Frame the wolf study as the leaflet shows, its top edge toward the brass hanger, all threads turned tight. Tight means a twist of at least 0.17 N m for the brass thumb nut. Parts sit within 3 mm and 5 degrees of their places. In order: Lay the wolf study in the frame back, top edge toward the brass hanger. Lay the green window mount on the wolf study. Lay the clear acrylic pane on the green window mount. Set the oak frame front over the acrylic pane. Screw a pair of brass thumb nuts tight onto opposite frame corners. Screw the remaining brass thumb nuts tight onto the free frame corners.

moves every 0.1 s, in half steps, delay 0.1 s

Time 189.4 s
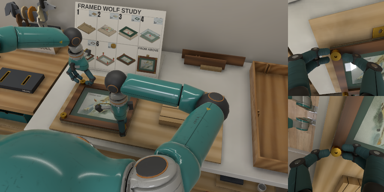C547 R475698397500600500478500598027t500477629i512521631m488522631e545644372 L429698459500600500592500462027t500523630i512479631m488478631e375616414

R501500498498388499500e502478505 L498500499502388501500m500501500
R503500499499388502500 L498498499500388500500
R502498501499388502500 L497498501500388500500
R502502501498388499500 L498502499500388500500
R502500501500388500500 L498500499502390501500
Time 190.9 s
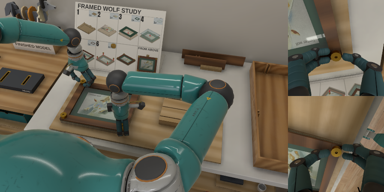C547 R475698398500600500519500402027t500478629i512521631m488522631e546633374 L428698458500600500408500540027t500523630i512479631m488479631e381605413

R499502502500388500500t500505500i500495500m500495500 L503502499500388500500t500495500i500505500m500505500
R499500502500388500500 L503500499502388501500
R498500499500414500500i500495500m500495500 L501500498502414501500i500505500m500505500
R498500499500458500500t500498500i500499500m500499500 L500500500500458500500t500501500i500500499m500500499
R500500500t500501499i500499499m500498499 Lt500498498i500501499m500502499
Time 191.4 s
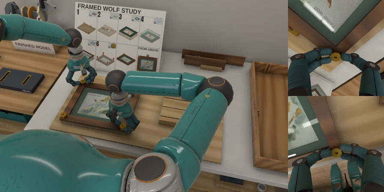C547 R475698398500600500589500454019t500481630i512517631m488518631e545631374 L429699458500600500412500453019t500519630i512483631m488482631e385602412

Rt500504497i500497498m500496498 Lt500495496i500503497m500505497
R502500501500500500500 Lt500494496i500505497m500506497
Rt500503499 Li500504498
Ri500498500 Lt500494497i500504499m500507497
R502500501500526500500t500505498i500497499m500494497 L500500500500522500500t500492496i500506498m500509496
R502500501500570500500t500508497i500494498m500492497 L500500500500562500500t500491496i500507498m500510496
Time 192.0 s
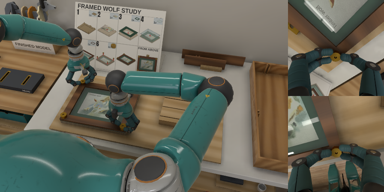C547 R475698398500600500589500454017t500482629i512515630m488517631e545631374 L429699458500600500411500454016t500518628i512486629m488483630e385602412

R502500501500600500500t500510495i500493497m500491496e503504499 L499500502500592500500t500490495i500507497m500511495
R503500499500610500500t500510495m500490495 L499500502498600499500t500489495i500508497
R503500499500612500500t500511494i500492496m500489494 L499500502498602499500
R501502498500612500500t500512493i500490495m500487493 L499500502500602500500e490512502
R501502498501612498500t500514492i500489494m500486493 L499502502500602500500t500488494m500512494
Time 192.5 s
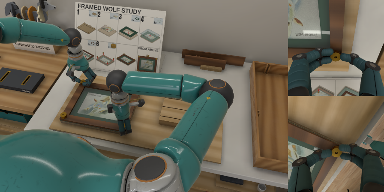C547 R476698398500600500516500401016t500483629i512514630m488517631e546633374 L428699459500600500407500536016t500518629i512486629m488483631e381605413

R501502498501612498500t500514491m500485492 L499502502500602500500t500489495i500508496
R498502499502614501500t500516491i500487493m500484492e501508498 L501502503498602499500i500509495
R498502499502614501500 L501502503498602499500t500487493i500510494m500513493
R498502499500612500500 L502502501500602500500t500485492i500511494m500515492
R498502499500612500500 L502502501500602500500i500512493
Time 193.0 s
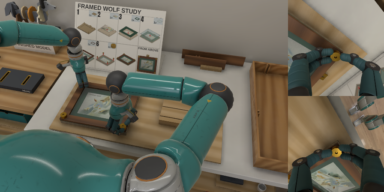C547 R476698397500600500422500437016t500483629i512514630m488517631e546635373 L428699459500600500474500597016t500518629i512486629m488483631e379609413

R497502501500612500500 L502502501498602499500e497508501
R497502501500612500500 L502502501498602499500
R497502501501612498500e497510501 L503502499500602500500
R497502501501612498500 L503502499500602500500
R499502502503612499500 L503502499498602499500
